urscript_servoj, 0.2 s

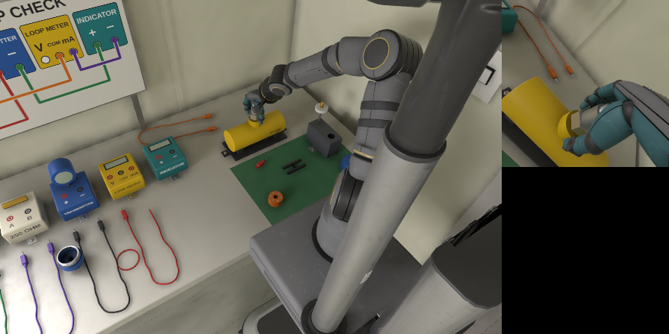R joints 54 38 50 112 -70 16 42, 532 -55 119, -2 -1 -100, 100 6 -2, 45, tips 12 10 105, 18 68 105, 4 68 105. Torso joints 579. Base. Camera -177 400 882, 54 -34 -77, -52 -85 0
servoj([0.9352, 0.6558, 0.8718, 1.9520, -1.2229, 0.2858, 0.7274])
rq_move(113)
set_thumb([0.012, 0.010, 0.105])
set_index([0.018, 0.068, 0.105])
set_middle([0.004, 0.068, 0.105])
set_torso([0.579])
set_base([0.000, 0.000, 0.0000])

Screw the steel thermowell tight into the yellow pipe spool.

servoj([1.2428, 1.1331, 1.2982, 1.7827, -1.0028, 0.6068, -0.2776])
set_base([0.000, 0.000, -0.0004])
